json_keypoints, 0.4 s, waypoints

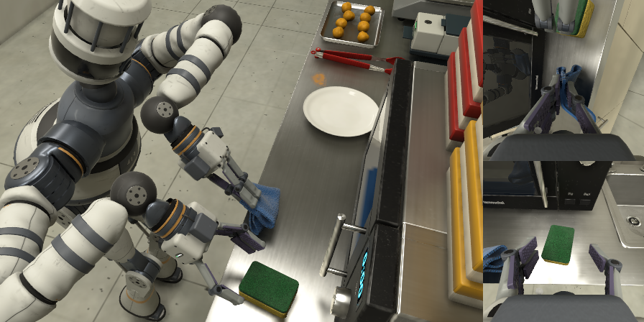R 477 -260 79, 78 0 -63, 1 -100 1, 90. L 436 -112 82, 77 -12 -62, -63 -15 -76, 9. Camera 571 -555 711, -21 63 -75, 95 31 0
{"right": {"points": [384.2, -260.0, 155.3, 476.6, -205.1, 78.7, 477.9, -314.8, 80.2]}, "left": {"points": [342.8, -98.1, 156.9, 426.3, -114.1, 71.0, 444.9, -109.7, 93.2]}}

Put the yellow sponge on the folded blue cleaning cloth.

{"right": {"points": [384.5, -259.8, 155.1, 476.8, -204.9, 78.5, 478.1, -314.6, 80.0]}, "left": {"points": [384.6, -56.6, 247.6, 455.2, -101.0, 160.6, 470.4, -93.5, 171.5]}}
